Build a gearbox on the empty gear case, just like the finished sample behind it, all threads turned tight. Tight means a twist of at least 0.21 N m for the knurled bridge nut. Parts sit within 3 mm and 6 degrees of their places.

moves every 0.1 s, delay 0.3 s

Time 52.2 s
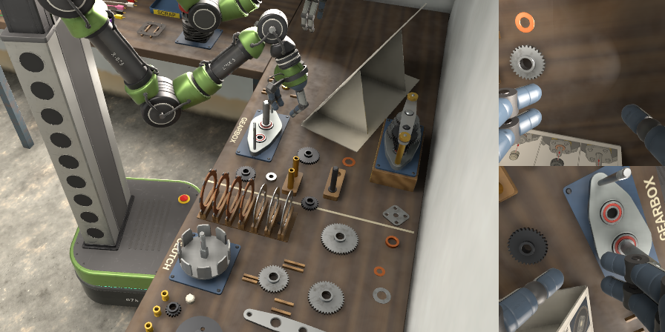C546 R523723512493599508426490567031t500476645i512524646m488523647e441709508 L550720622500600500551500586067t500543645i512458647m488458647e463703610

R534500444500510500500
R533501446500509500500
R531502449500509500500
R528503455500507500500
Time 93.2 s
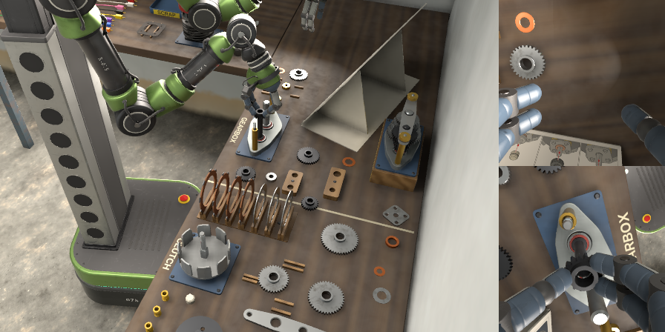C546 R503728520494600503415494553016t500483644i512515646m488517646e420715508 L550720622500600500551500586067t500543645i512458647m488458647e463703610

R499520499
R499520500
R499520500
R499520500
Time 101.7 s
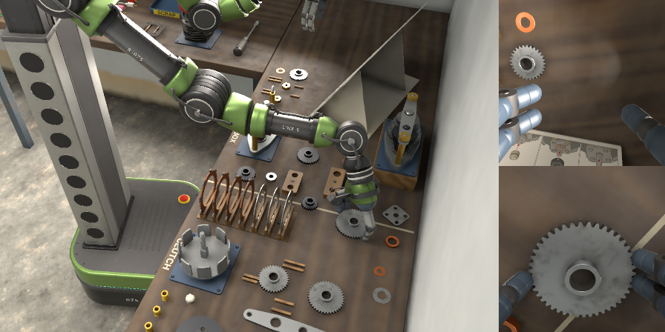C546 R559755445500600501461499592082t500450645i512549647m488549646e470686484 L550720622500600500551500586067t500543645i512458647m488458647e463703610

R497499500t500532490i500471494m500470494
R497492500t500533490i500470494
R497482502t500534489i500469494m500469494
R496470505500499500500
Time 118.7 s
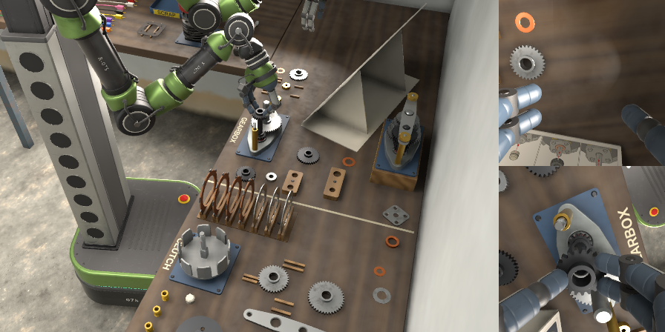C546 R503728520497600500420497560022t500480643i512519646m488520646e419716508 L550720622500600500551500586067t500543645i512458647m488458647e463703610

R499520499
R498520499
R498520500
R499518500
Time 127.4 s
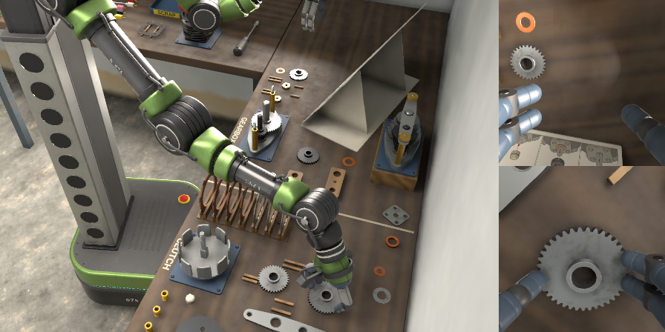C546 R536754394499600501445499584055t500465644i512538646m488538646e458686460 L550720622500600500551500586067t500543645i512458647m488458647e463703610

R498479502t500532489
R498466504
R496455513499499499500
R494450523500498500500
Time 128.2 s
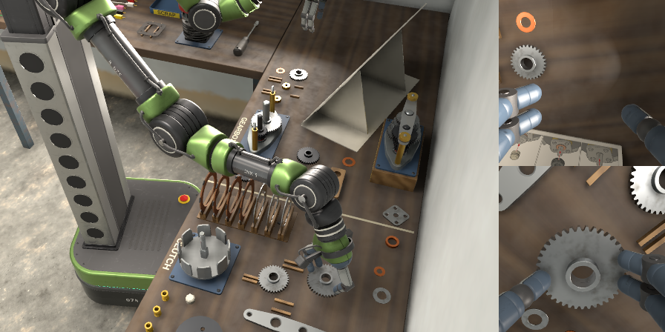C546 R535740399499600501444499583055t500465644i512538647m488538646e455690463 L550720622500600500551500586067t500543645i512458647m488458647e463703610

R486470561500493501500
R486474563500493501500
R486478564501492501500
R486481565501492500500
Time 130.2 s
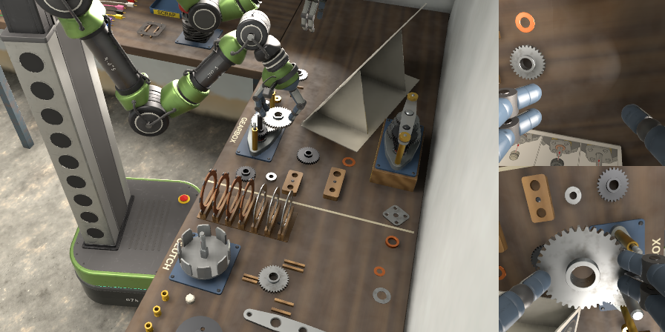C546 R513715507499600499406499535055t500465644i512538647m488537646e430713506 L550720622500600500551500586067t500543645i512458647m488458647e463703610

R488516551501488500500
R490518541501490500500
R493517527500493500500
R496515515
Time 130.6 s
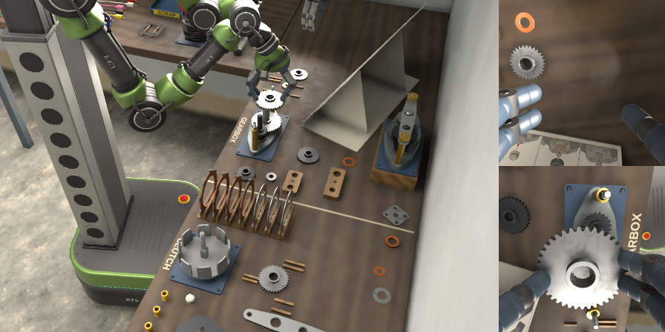C546 R509719528499600499402499518055t500465644i512538647m488537646e426714510 L550720622500600500551500586067t500543645i512458647m488458647e463703610

R497510506500498500500
hold
hold
R499498500501500500500
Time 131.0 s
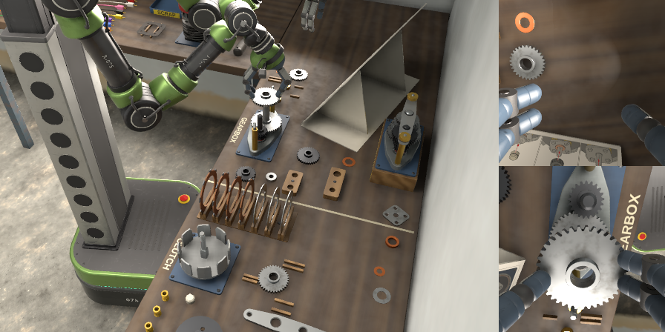C546 R508724535498600499401498512055t500465644i512538647m488537646e424714511 L550720622500600500551500586067t500543645i512458647m488458647e463703610

hold
hold
hold
hold
R499499499
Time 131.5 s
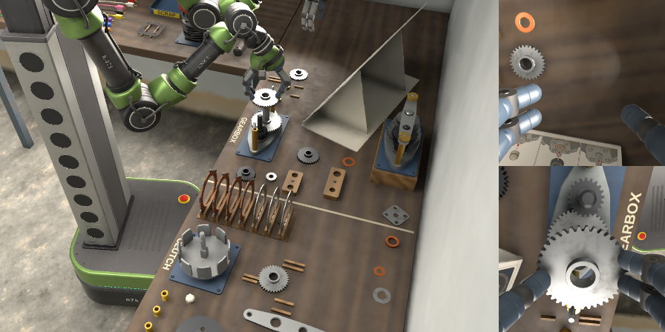C546 R508725535498600500401498512055t500465644i512538647m488537646e423715511 L550720622500600500551500586067t500543645i512458647m488458647e463703610

R499499498
hold
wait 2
R500500499
R501502499
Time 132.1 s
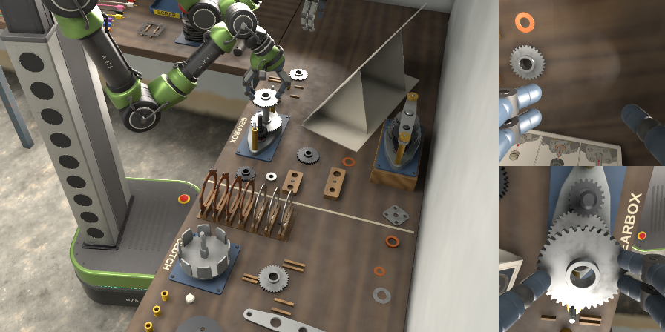C546 R508725535498600500401498512055t500465644i512538647m488537646e423715510 L550720622500600500551500586067t500543645i512458647m488458647e463703610

R501504499
R500505499
R500505499
R499506499
R499510500
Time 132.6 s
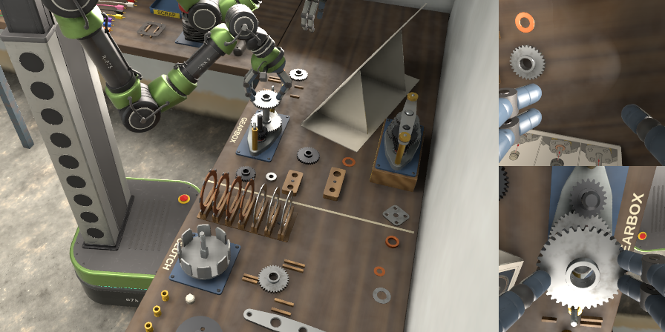C546 R508726535498600500401498512055t500465644i512538647m488537646e423715510 L550720622500600500551500586067t500543645i512458647m488458647e463703610

R498515500
R499518500
R499518499
R499518499
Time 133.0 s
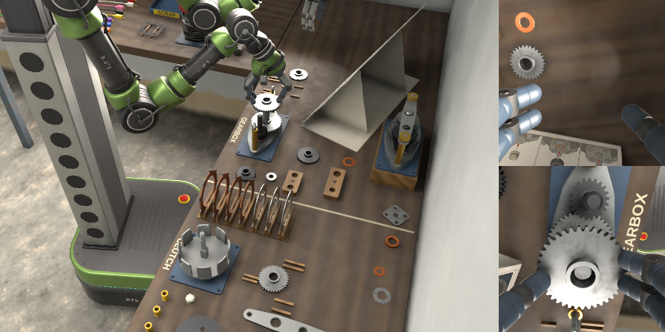C546 R508729534498600500401498512055t500465644i512538647m488537646e422715510 L550720622500600500551500586067t500543645i512458647m488458647e463703610

R499519499
R499519500
R499518500
R499513500
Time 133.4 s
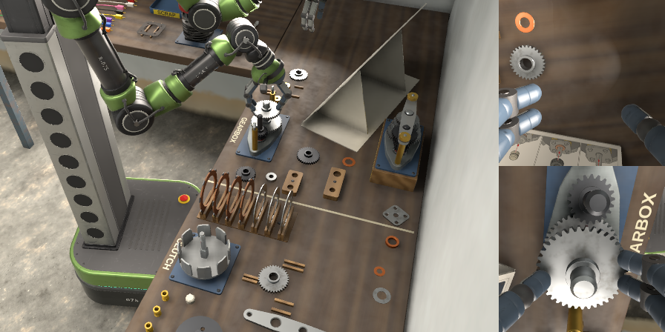C546 R508737534498600500401498512055t500465644i512538647m488537646e418716508 L550720622500600500551500586067t500543645i512458647m488458647e463703610

R499508500
hold
hold
hold
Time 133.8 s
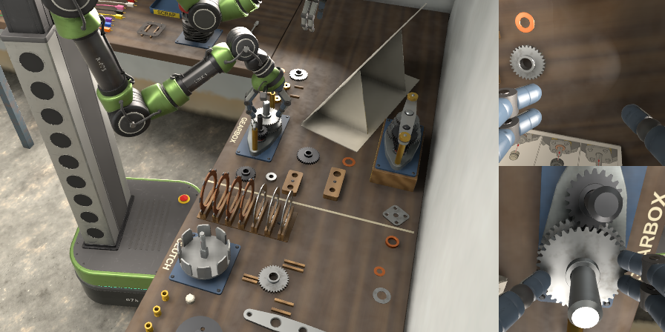C546 R509742534498600500401498512055t500465644i512538647m488537646e416716508 L550720622500600500551500586067t500543645i512458647m488458647e463703610

R499499499
R499499499500499500500t500523495i500479496m500479496
Rt500504500i500495499m500495499
Rt500490502i500506500m500506500
Rt500488501i500508500m500508500
R499498500t500486501i500509500m500509500
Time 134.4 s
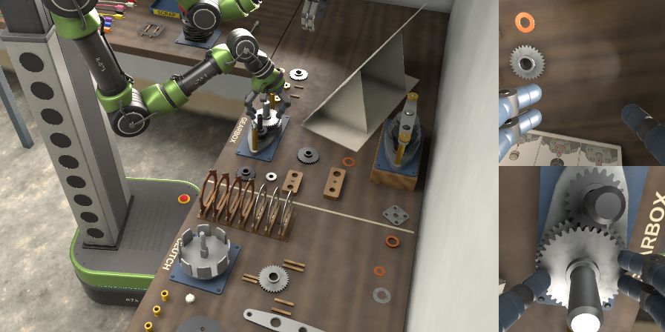C546 R508743534498600500401498511055t500465644i512538647m488537646e416716508 L550720622500600500551500586067t500543645i512458647m488458647e463703610

R499494500t500492500i500504500m500505500
R499487500t500499500m500501500
R499477500
R499469500
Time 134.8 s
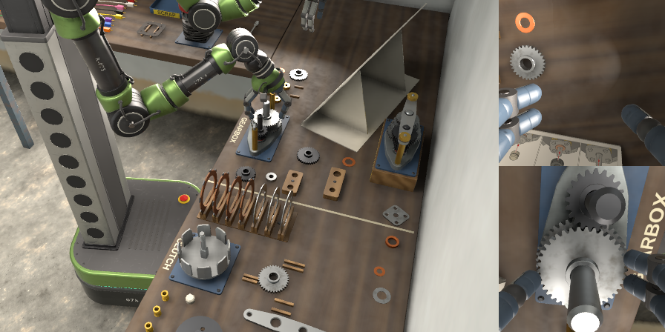C546 R508742534498600500401498511075t500453645i512545647m488545646e416716508 L550720622500600500551500586067t500543645i512458647m488458647e463703610

R499464500
R499463499t500501500
R497472493500503500500
R494482486500506500500
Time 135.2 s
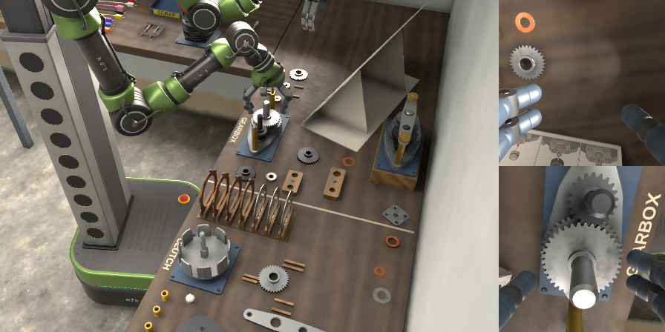C546 R509735534498600500401498511075t500453645i512545647m488545646e419715509 L550720622500600500551500586067t500543645i512458647m488458647e463703610

R490494476500511500500
R488502468500515500500
R485508460500519501500
R484512456500521500500
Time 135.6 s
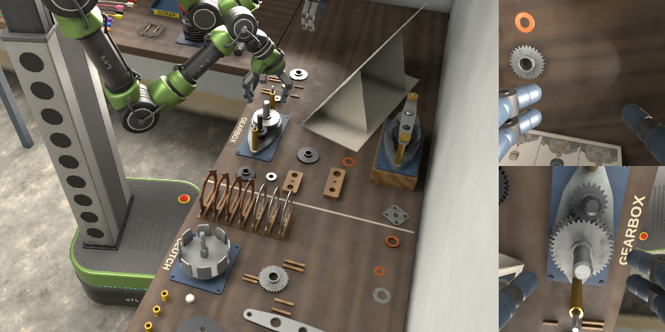C546 R508726532498600500401498515074t500454645i512545647m488545646e421715509 L550720622500600500551500586067t500543645i512458647m488458647e463703610

R483514454500522500500
R483516454499522500500
R483516455499523500500
R484518456499523500500
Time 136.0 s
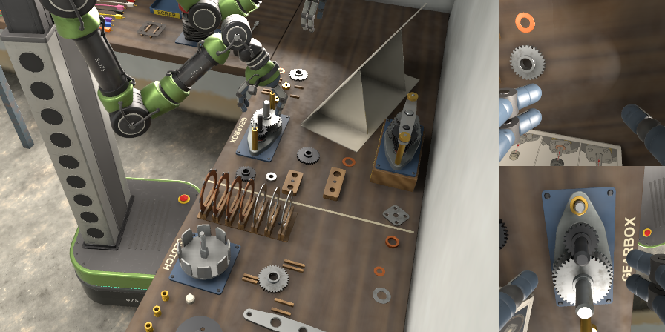C546 R503729519498600501407498536074t500454645i512545647m488545646e414716505 L550720622500600500551500586067t500543645i512458647m488458647e463703610

R484518458499522500500
R485519460499521500500
R487518465500519500500
R489517471500516500500
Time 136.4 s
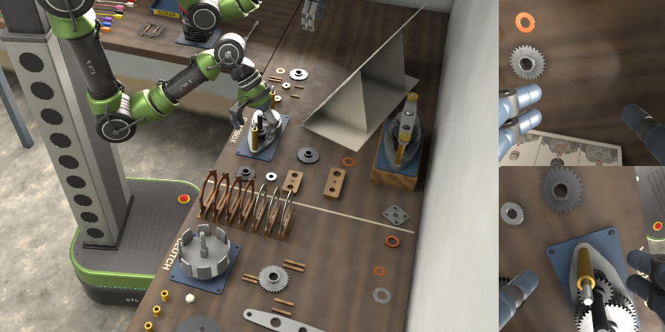C546 R498734506499600501418498557074t500454645i512545647m488545646e408717503 L550720622500600500551500586067t500543645i512458647m488458647e463703610

R492514479500512500500
R494512486499508500500
hold
R498504497
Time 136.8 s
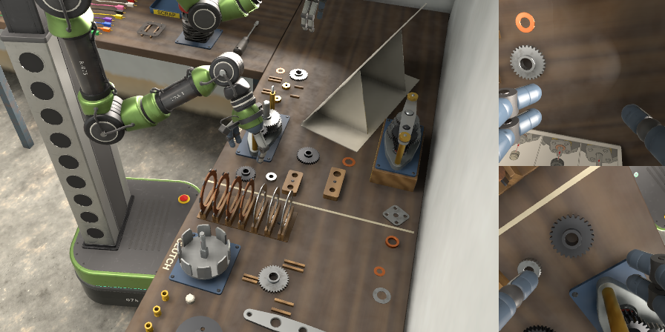C546 R493741492499600502434498575074t500454645i512545647m488545646e402717502 L550720622500600500551500586067t500543645i512458647m488458647e464703610

hold
R499500500
hold
hold
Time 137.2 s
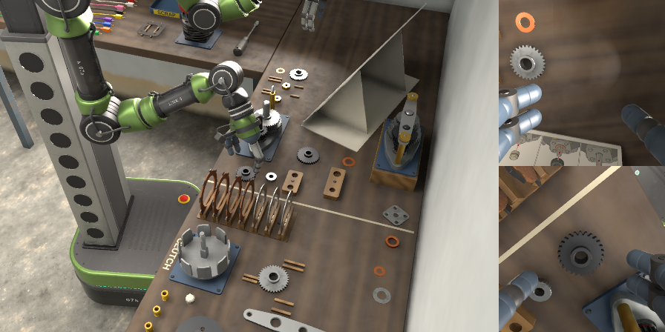C546 R492743490499600501438498579074t500454645i512545647m488545646e401717502 L550720622500600500551500586067t500543645i512458647m488458647e464703610

hold
R499505500t500504500i500496500m500496500
R500512500t500505500i500495500m500495500
R500522500t500505500i500495500m500495500
R500528501t500504500
R499528501t500514498i500490499m500490499
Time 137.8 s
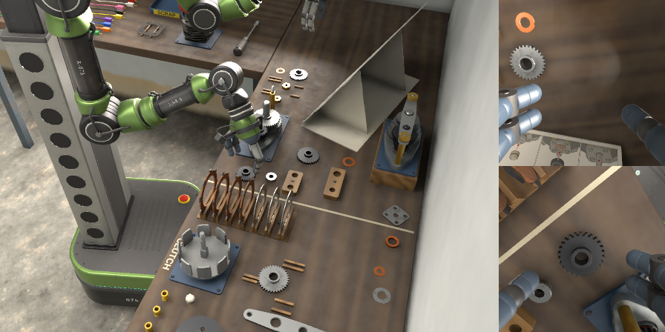C546 R492745490499600501438498579069t500457645i512543647m488542646e400717502 L550720622500600500551500586067t500543645i512458647m488458647e464703610

R499522501t500504500i500497500m500497500
R499513500t500498500i500501500m500501500
hold
hold
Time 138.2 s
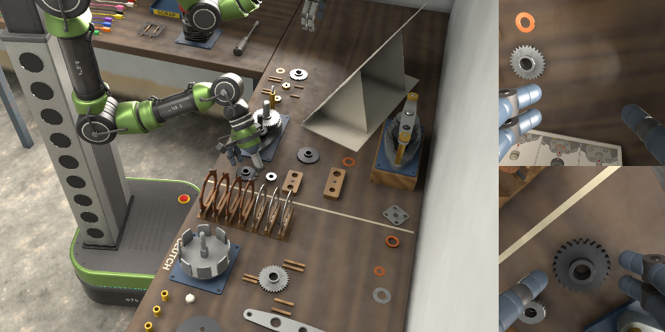C546 R492753490498600501438498579054t500465645i512536646m488536646e399717502 L550720622500600500551500586067t500543645i512458647m488458647e464703610

Ri500501500
Rt500498500
hold
Rt500505500i500495500m500495500
Rt500505500
Ri500495500m500495500
Rt500505500i500495500m500495500
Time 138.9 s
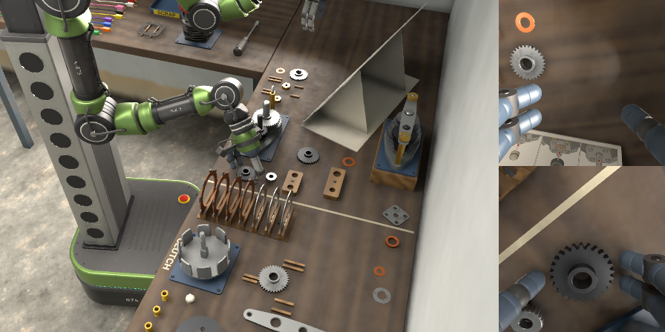C546 R492755490499600501438498579060t500461645i512538646m488538646e398717502 L550720622500600500551500586067t500543645i512458647m488458647e464703610

Rt500505500i500495500m500495500
Ri500495500m500495500
Rt500505500i500495500m500495500
Rt500499500i500495500m500501500
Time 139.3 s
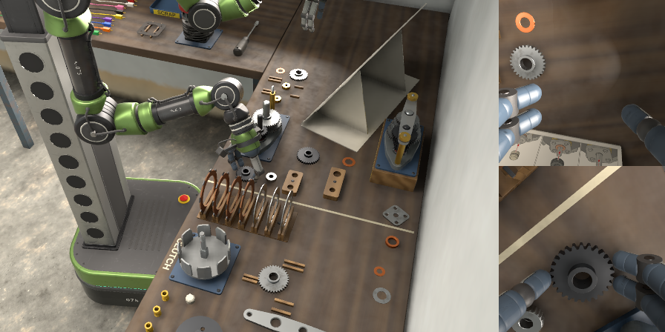C546 R492755490499600501438499579048t500467645i512532646m488532646e398717502 L550720622500600500551500586067t500543645i512458647m488458647e464703610

Rt500512497i500492498m500492498
Rt500525492i500483495m500482495
Rt500534486i500475492m500474492
Rt500531487i500475492
R498500500t500525490i500478493m500478493
R499495500i500477493m500477493
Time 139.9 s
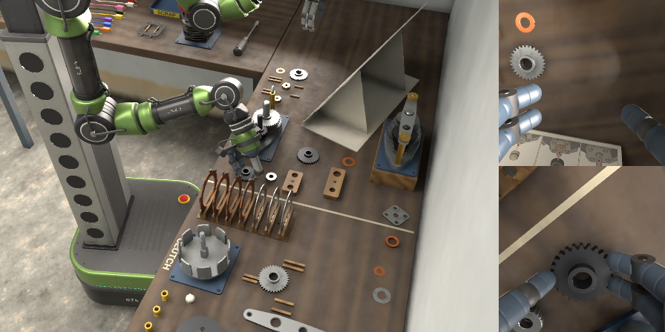C546 R493755490499600501438499579037t500473644i512527646m488528646e398717502 L550720622500600500551500586067t500543645i512458647m488458647e464703610

R499485500t500527488i500477492
R500472500i500476492m500476492
R500459502
R501448505500498500500
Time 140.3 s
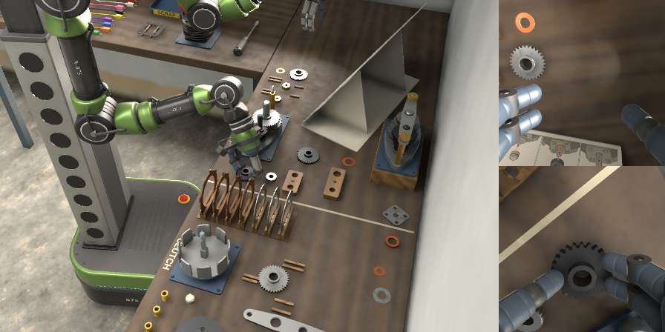C546 R492754490499600501438498579032t500476643i512525646m488525646e398717502 L550720622500600500551500586067t500543645i512458647m488458647e464703610

R502442511501496500500
R505439518501493500500
R508442528501490501500
R511448538501487501500
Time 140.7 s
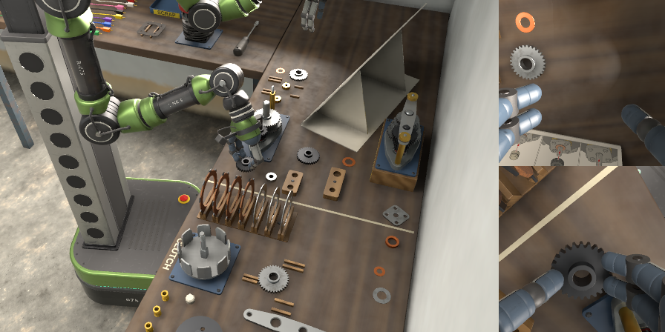C546 R493740491499600501437499578032t500476643i512525646m488525646e404717502 L550720622500600500551500586067t500543645i512458647m488458647e464703610

R514461547501485501500
R516476553501483501500
R516493551501484501500
R513507544501486501500
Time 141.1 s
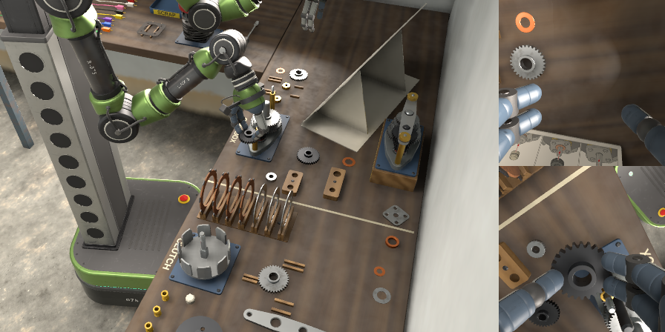C546 R496722501498600502429497570032t500476643i512525646m488525646e417716504 L550720622500600500551500586067t500543645i512458647m488458647e463703610

R509516531501490501500
R505518519501494500500
R502514509
hold
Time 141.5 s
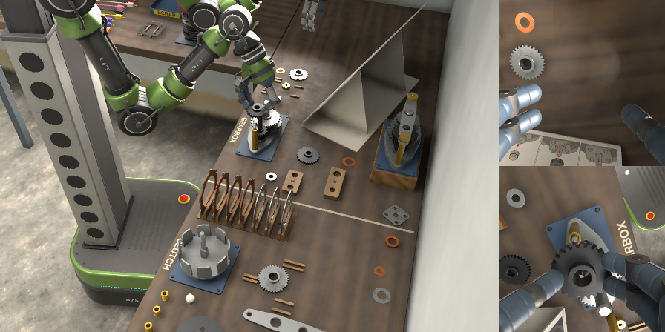C546 R502720517496600502417496556032t500476643i512525646m488525646e422715508 L550720622500600500551500586067t500543645i512458647m488458647e463703610

hold
hold
hold
R499503499
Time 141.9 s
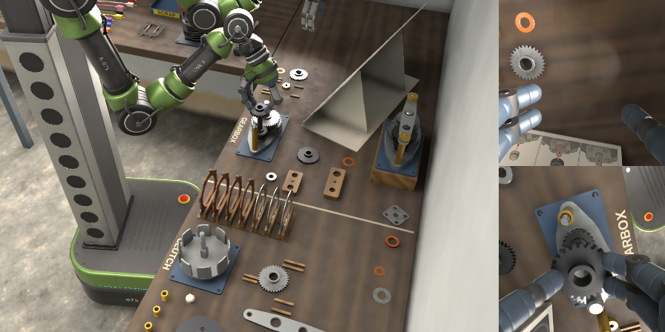C546 R503724520496600502415496553032t500476643i512525646m488525646e421715508 L550720622500600500551500586067t500543645i512458647m488458647e463703610

R499506499499500499500
R499507499
R499506499
R499506499499500500500
R499507499
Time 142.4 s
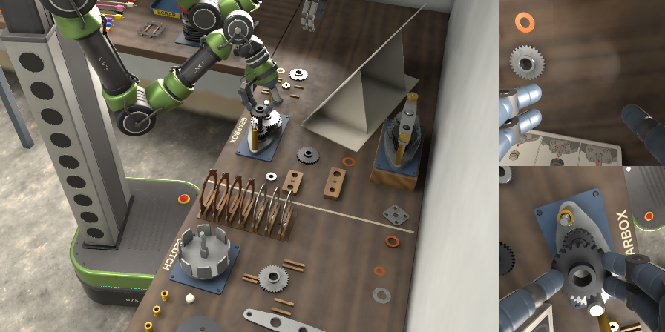C546 R503725520497600502415496553032t500476643i512525646m488525646e420715508 L550720622500600500551500586067t500543645i512458647m488458647e463703610

R499510500
R499514500
R499517500
R499518500
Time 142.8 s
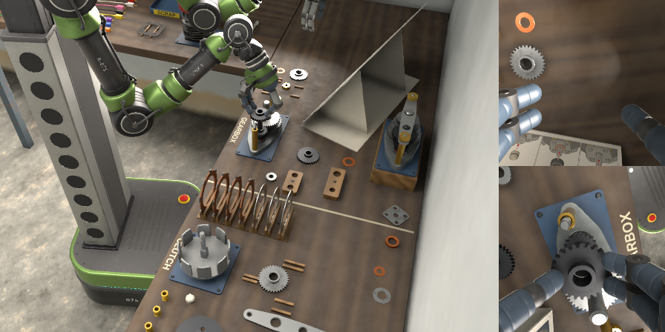C546 R503728520497600501415497553032t500476643i512525646m488525646e418716507 L550720622500600500551500586067t500543645i512458647m488458647e463703610

R499518500
R499518500
R499513499
R499508499
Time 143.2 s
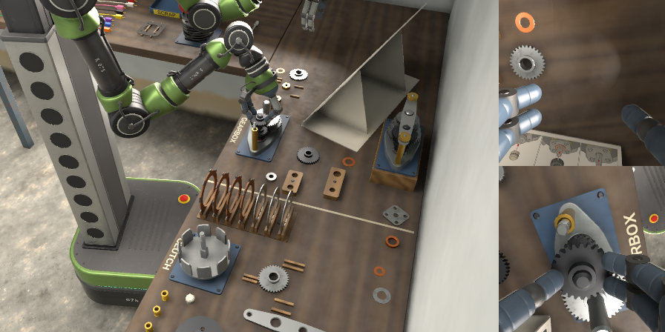C546 R503734520497600501415497553032t500476643i512525646m488525646e415716506 L550720622500600500551500586067t500543645i512458647m488458647e463703610

hold
hold
hold
hold
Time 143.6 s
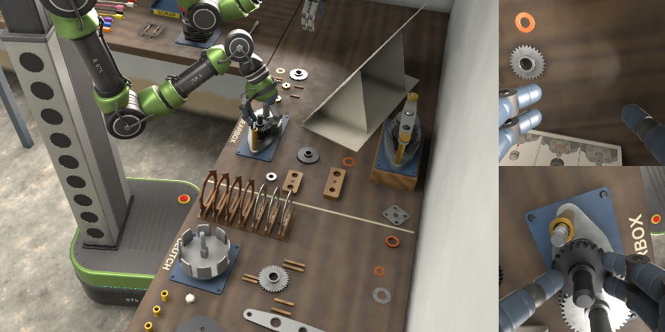C546 R503738520497600501415497553032t500476643i512525646m488525646e414716506 L550720622500600500551500586067t500543645i512458647m488458647e463703610

hold
Rt500527488i500477491m500477491
R499499500500499500500t500514495i500489496m500488496
Rt500492502i500509500m500508500
Rt500477502i500521500m500521500
Rt500474502i500524500m500524500
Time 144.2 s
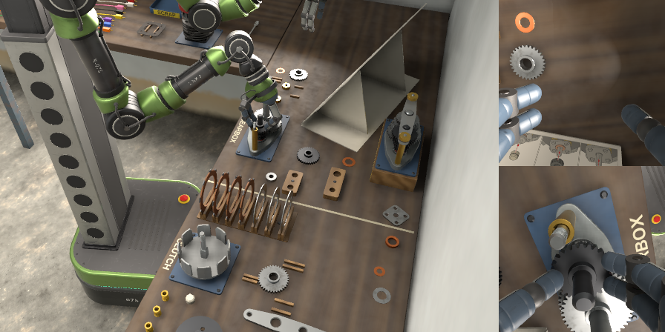C546 R503739520497600501415497553032t500476643i512525646m488525646e414716506 L550720622500600500551500586067t500543645i512458647m488458647e463703610

R499498500t500479500i500516500m500516500
R499493500t500492500
R499486500t500499500
R499476500
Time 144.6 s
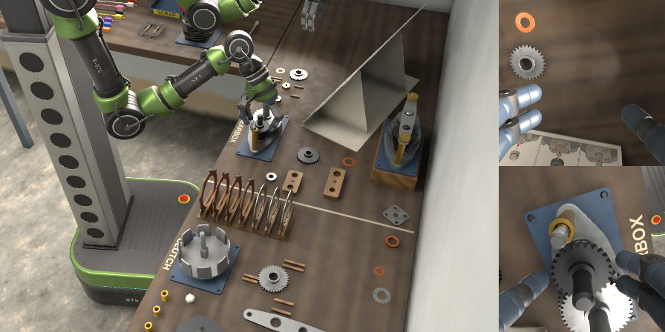C546 R503739520497600501415497552065t500458645i512541647m488541647e414716506 L550720622500600500551500586067t500543645i512458647m488458647e463703610

R499468499
R499466496
R499468491500501500500
R500472479500504500500
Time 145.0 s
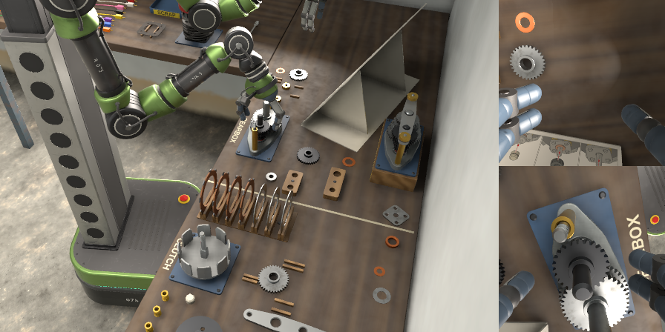C546 R503735520497600501415497552079t500451645i512547646m488547646e415716506 L550720622500600500551500586067t500543645i512458647m488458647e463703610

R501476465500506500500
R501480450500508500500
R502483440500510500500
R502486434500511500500
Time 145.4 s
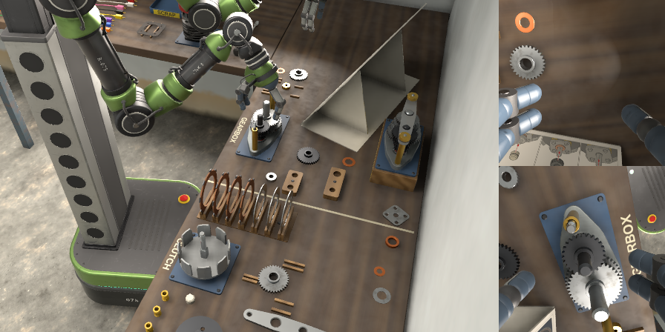C546 R503724518497600501416497553079t500451645i512547646m488547646e420715507 L550720622500600500551500586067t500543645i512458647m488458647e463703610

R502489431500511500500
R502492430499511500500
R502494430499510499500
R502496430499510499500
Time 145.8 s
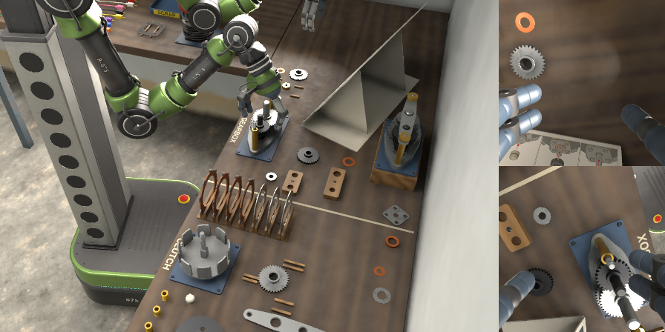C546 R504718499497600502422497562079t500451645i512547646m488547646e424715504 L550720622500600500551500586067t500543645i512458647m488458647e463703610

R502498430499510499500
R502500430499509500500
R502502430499508500500
R502504430499507500500
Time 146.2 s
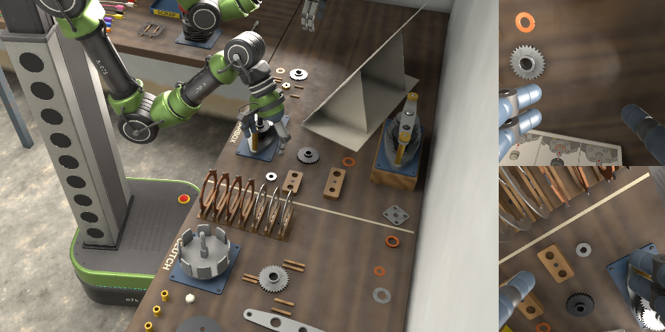C546 R505716473498600502431497572079t500451645i512547646m488547646e428713496 L550720622500600500551500586067t500543645i512458647m488458647e463703610

R502507430499507499500
R502511431499506499500
R502515432499506499500
R502520434
